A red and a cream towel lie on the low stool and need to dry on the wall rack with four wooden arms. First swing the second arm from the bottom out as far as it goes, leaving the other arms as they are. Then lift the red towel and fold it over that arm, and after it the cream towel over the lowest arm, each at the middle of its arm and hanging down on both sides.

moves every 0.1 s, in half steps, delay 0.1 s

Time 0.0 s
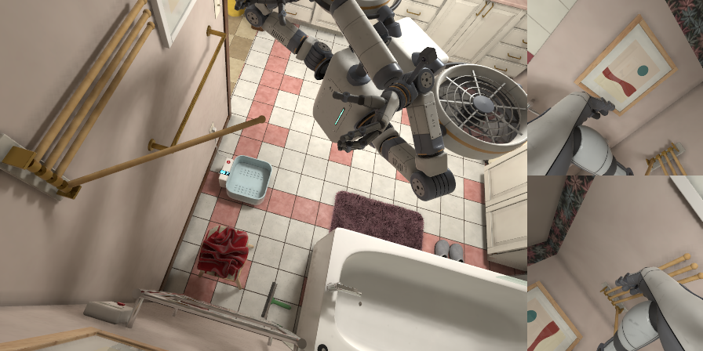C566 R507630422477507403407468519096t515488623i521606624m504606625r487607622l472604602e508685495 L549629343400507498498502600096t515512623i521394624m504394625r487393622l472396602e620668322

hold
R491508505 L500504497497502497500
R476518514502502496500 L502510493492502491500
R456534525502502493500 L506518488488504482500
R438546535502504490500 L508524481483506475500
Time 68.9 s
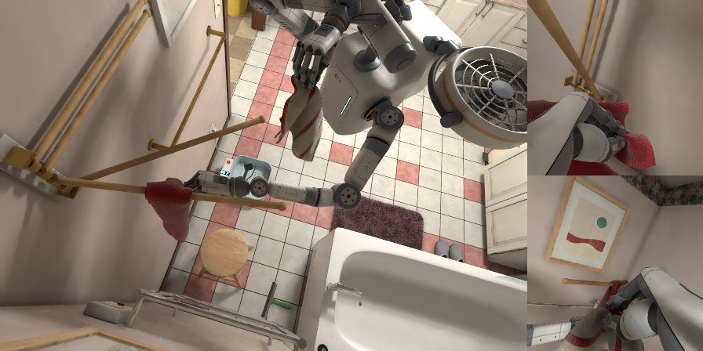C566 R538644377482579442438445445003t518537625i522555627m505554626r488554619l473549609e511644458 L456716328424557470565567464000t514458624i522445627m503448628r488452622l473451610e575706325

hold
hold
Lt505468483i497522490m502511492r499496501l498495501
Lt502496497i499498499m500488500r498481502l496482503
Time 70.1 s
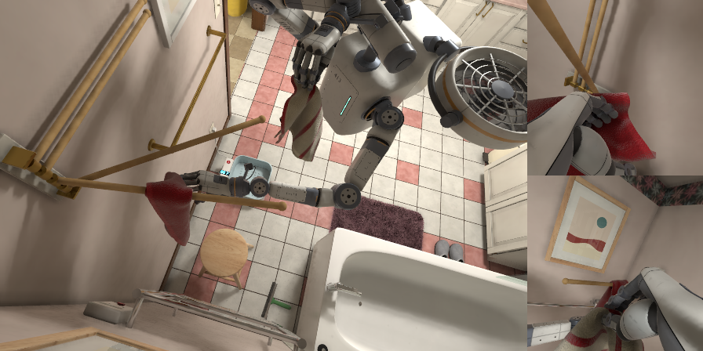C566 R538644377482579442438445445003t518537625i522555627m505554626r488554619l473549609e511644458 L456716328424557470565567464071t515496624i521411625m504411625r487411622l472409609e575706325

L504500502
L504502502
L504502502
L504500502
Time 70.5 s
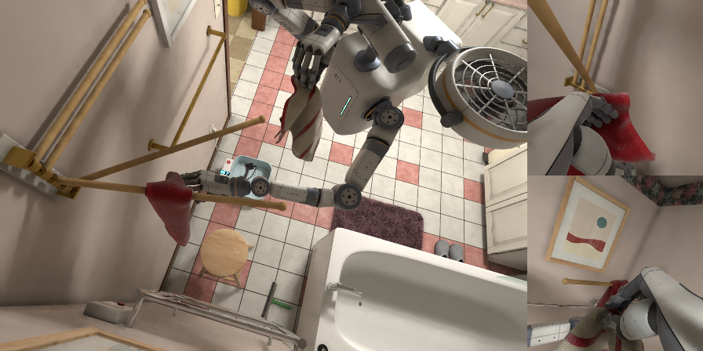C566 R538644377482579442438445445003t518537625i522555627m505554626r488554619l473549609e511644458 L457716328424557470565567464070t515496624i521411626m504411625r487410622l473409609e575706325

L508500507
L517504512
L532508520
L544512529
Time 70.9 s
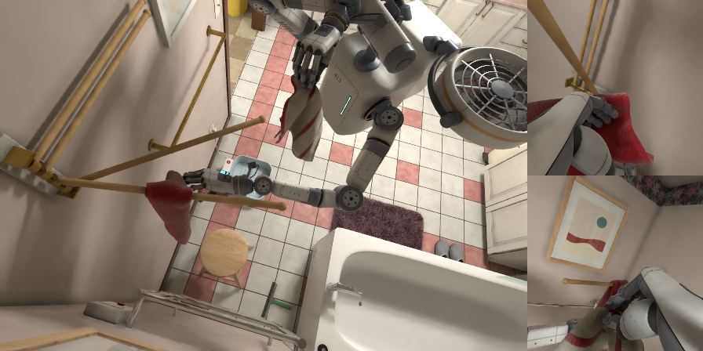C566 R538644377482579442438445445003t518537625i522555627m505554626r488554619l473549609e511644458 L460717330424557470565567464070t515496624i521411626m504411625r487410622l473409609e577707324

L554518531502498499500e545524489
L558526528503498497500
L563540514505496496500
L567560497509492492500
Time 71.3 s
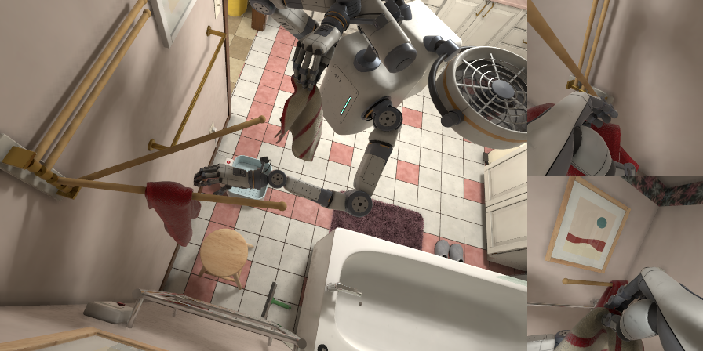C566 R538644377482579442438445445003t518537625i522555627m505554626r488554619l473549609e511644458 L471722336425558469566567466070t515496624i521411626m504411625r487410622l472409609e586713322

L568572486511490491500
L567574482512490490500
R489502493500502503500 L569576480512488490500
R471504480498504504500 L569578480512488490500
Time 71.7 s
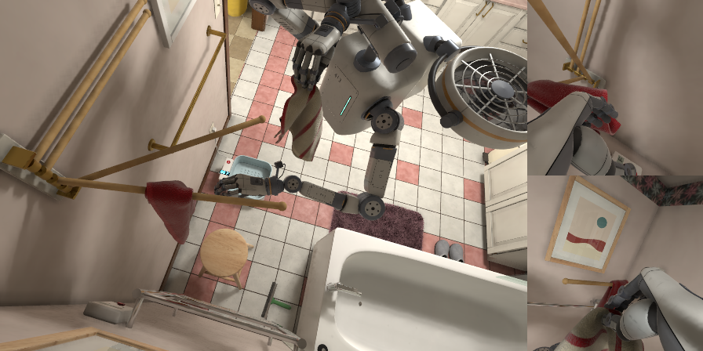C566 R538644377482579442438445445003t518537625i522555627m505554626r488554619l473549609e511644458 L487737334431565469572565477070t515496624i521411626m504411625r487410622l472409609e601721322

R447508463495506507500 L571578479514486492500
R427510448493510508500 L570572475514484492500
R414512441492512509500 L568568473514482492500
R414512441492512509500 L567564469514478492500e555508514
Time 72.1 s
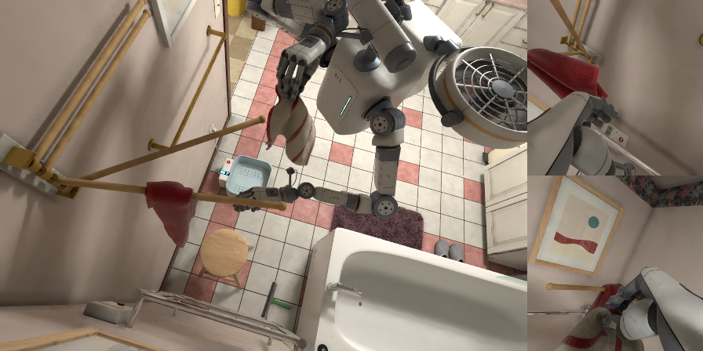C566 R525646368475576440437440450003t518537625i522555627m505554626r488554619l473549609e508648456 L502753329439573469578562491070t515496624i521411626m504411625r487410622l472409609e615727326

R412512448492512509500 L568558466515476493500e552504517
R410512452492510509500 L568552463515472493500
R408512459490508510500e485530494 L567548462515470493500
R407512464490508510500t503541477e487530497 L564544461516468495500
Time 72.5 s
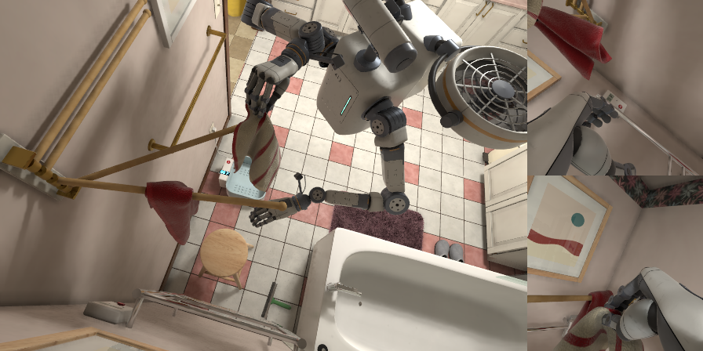C566 R506648356466571439438434458003t518537625i523555627m505554627r488554619l473549609e505654452 L518766321448579467580558513070t515496624i521411626m504411625r487410622l472409609e627728330

R402510471491508508500e487530497 L566544457516466495500
R402510474491506508500e487530497 L566544457515466493500
R403510478491506508500 L555538463513470494500
R401512479491506508500 L541530472512478496500
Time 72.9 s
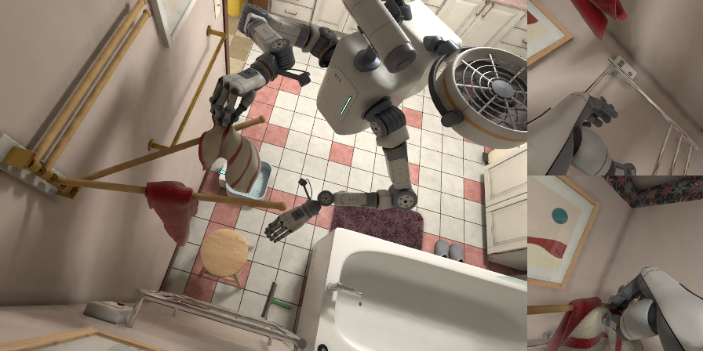C566 R485650349459565436440428465003t518537625i523556627m505554627r488554619l473549609e502661451 L532775312460585465576552539070t515496624i521411626m504411625r487410622l472409609e635729334

R400512478491506508500 L526518481507486497500
R403512475491506508500e496524480
R417510480491506508500 L502502499
R435506486492504506500
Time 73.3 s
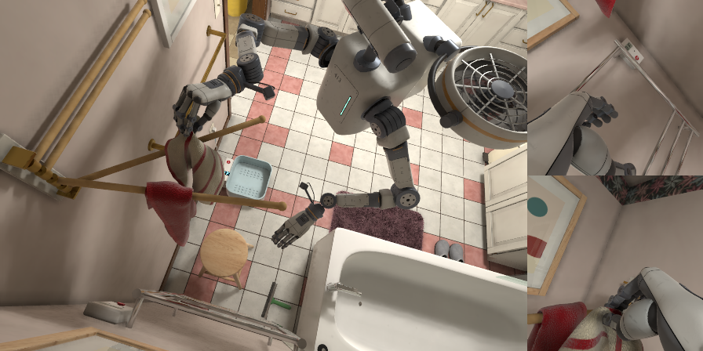C566 R463653344453559434442423472003t518538625i523556627m505555627r488554619l473549609e500667448 L537779309464587466573549548070t515496624i521411626m504411625r487410622l472409609e638729336

R462504492 L501500502
R485500497498502501500
hold
R503498500
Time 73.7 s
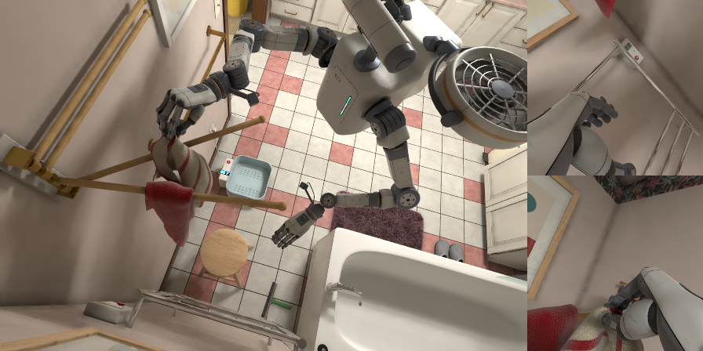C566 R456654342451556434444421475003t518538625i523556627m505555627r488554619l473549609e500670445 L537779309464587466573549547070t515496624i521411626m504411625r487410622l472409609e638729336

hold
hold
hold
hold
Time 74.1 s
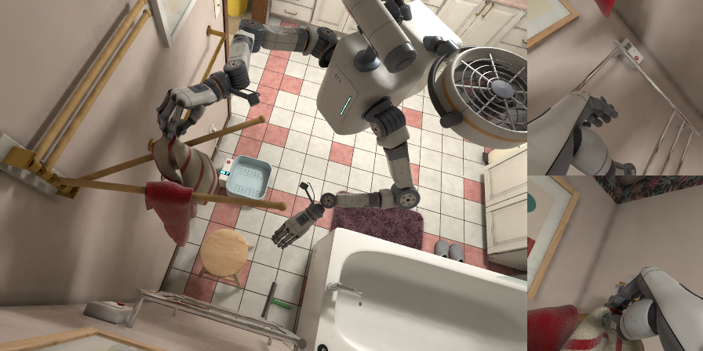C566 R456653342451556434444421475003t518538625i523556627m505555627r488554619l473549609e500670445 L537779309464587466573549547070t515496624i521411626m504411625r487410622l472409609e638729336

hold
hold
hold
hold
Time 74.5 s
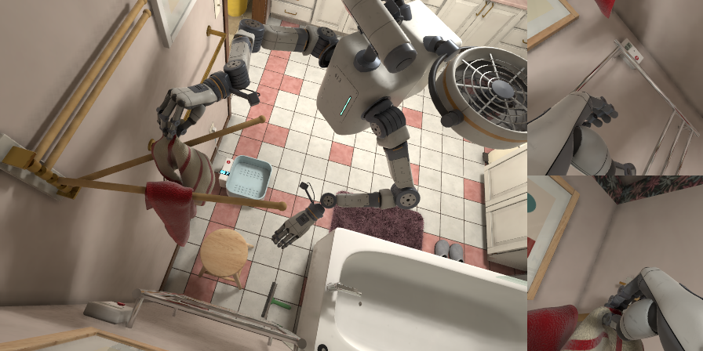C566 R457653342451556434444421475003t518538625i523556627m505555627r488554619l473549609e500670445 L537779309464587466573549547070t515496624i521411626m504411625r487410622l472409609e638729336

hold
hold
hold
hold
